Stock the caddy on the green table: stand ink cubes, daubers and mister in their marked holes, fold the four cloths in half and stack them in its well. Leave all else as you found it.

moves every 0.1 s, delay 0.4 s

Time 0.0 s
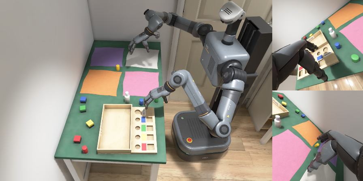C546 R512710543499600499400499490096t517487622i529606624m506607625r482607621e575694620 L535728445499600500599501510096t517513622i529394623m506393625r482393621e617736405

hold
R500499500 L500499500
R500496500e500496500 L500496500e500496500
R500492500e500492500 L500492500e500492500
R501488500e500488500 L500488500e501488500
R501484500e500484500 L501484500e501484500
R500481500e500481500 L501481500e501481500
R500478500e500478500 L500478500e499479500
R500475500e499477500 L500475500e497478500
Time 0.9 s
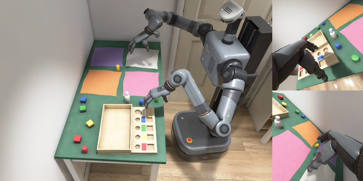C546 R512708543499600499400499490096t517487622i529606624m506607625r482607621e575692620 L535726445499600500600501510096t517513622i529394623m506393625r482393621e617735405

R500475500e499478499 L500475500e497478500
R500478500e500479500 L500478500e499479500
R500479500e500479500 L500479500e499479500
R500480500e500481500 L500480500e500480500
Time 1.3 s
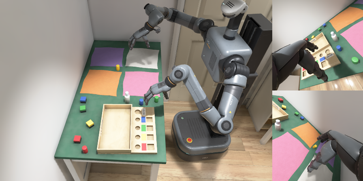C546 R512700543499600499400499490096t517487622i529606624m506607625r482607621e575684620 L535718445499600500600501510096t517513622i529394623m506393625r482393621e617727405

R500480500e500480500 L500480500e501480500
R500480500e500479500 L500480500e501479500
R501478500e500478500 L500478500e500478500
R501477500e500478500 L501477500e500478500
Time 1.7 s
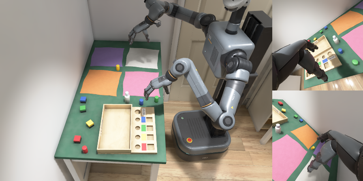C546 R512690543499600499400499490096t517487622i529606624m506607625r482607621e575674620 L535707445499600500600501510096t517513622i529394623m506393625r482393621e616717405

R500479500e500479500 L501479500e501479500
R500479500e500479500 L500479500e500479500
R500480500e500479500 L500480500e500479500
R500479500e500479500 L500479500e500479500
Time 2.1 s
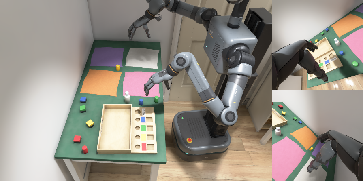C546 R512680543499600499400499490096t517487622i529606624m506607625r482607621e575665620 L535698445499600500600501510096t517513622i529394623m506393625r482393621e616708405

R500479500e500479500 L500480500e500479500
R500480500e500480500 L500480500e500480500
R500481500e501481501 L500481500e501481500
R500480500e500480500 L500479500e500480500
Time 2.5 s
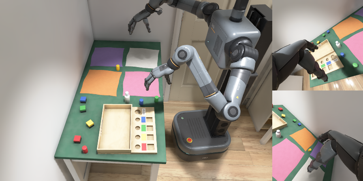C546 R512671543499600499400499490096t517487622i529606624m506607625r482607621e575656620 L535689445499600500600501510096t517513622i529394623m506393625r482393621e616699405

R500478500e500479500 L500478500e499479500
R501480500e500480500 L501480500e500480500
R501480500e500480500 L500480500e500480500
R500479501e500480500 L500479500e500479500
